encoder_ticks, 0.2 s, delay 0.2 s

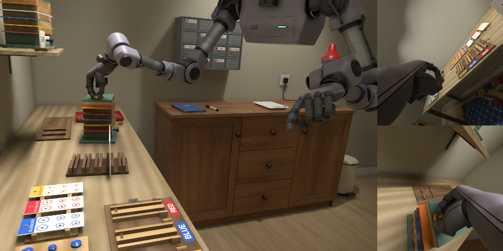R joints 30 8 76 -28 -93 67, 573 -431 193, 0 0 -100, 26 -97 0, 20, tips 16 30 124, 22 63 125, 5 66 125, -11 40 63, -27 38 57. L joints -15 27 124 2 -48 3, 472 388 220, 43 30 -85, -90 25 -36, 0, tips 32 -78 94, 26 -110 121, 5 -40 64, -11 -38 59, -27 -36 54. Torso joints 614. Base. Camera 1122 653 396, -68 -69 -26, -72 69 5
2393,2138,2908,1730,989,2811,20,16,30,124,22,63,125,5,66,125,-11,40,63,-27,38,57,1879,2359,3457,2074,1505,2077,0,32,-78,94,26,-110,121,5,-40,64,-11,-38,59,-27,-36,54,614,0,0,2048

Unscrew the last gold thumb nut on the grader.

2276,2268,3104,2102,1149,2313,5,16,48,118,21,57,123,5,55,122,-11,41,58,-27,39,53,1880,2356,3457,2073,1505,2075,0,32,-78,94,27,-110,121,5,-40,65,-11,-38,59,-27,-36,54,614,0,0,2048
